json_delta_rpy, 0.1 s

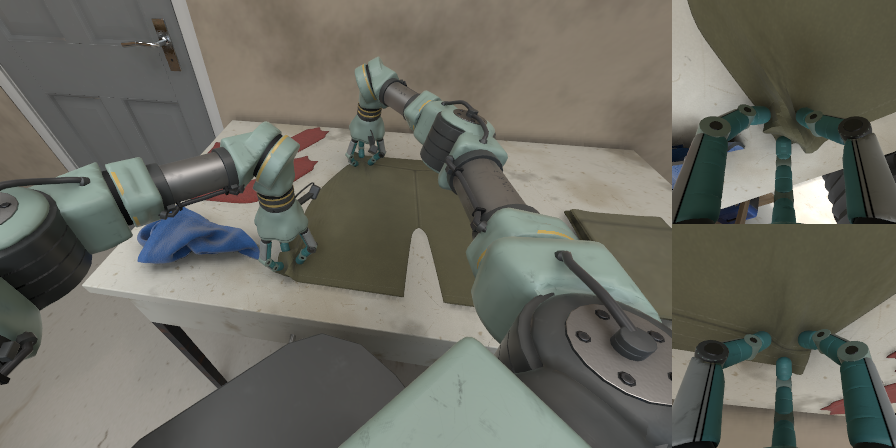R 642 -529 799, 18 -10 -98, 85 52 10, 29, tips 0 -24 147, 21 13 147, -17 10 147. L 445 -177 797, 0 0 -100, -70 -72 0, 32, tips 0 23 147, 22 -12 147, -20 -12 147. Base. Head -35 45. Camera 91 -49 1258, 58 -40 -71, -57 -82 0

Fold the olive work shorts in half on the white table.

{"right": {"position": {"x": -1.0, "y": -0.6, "z": -0.2}, "grip": 0.13, "thumb": {"thumb_x": 0.0, "thumb_y": 1.4, "thumb_z": 0.0}, "index": {"index_x": -0.9, "index_y": -0.8, "index_z": 0.3}, "middle": {"middle_x": 1.4, "middle_y": -0.8, "middle_z": 0.1}}, "left": {"position": {"x": -0.8, "y": -1.0, "z": -0.1}, "grip": 0.15, "thumb": {"thumb_x": 0.0, "thumb_y": -1.2, "thumb_z": 0.2}, "middle": {"middle_x": 1.0, "middle_y": 0.9, "middle_z": 0.0}}}
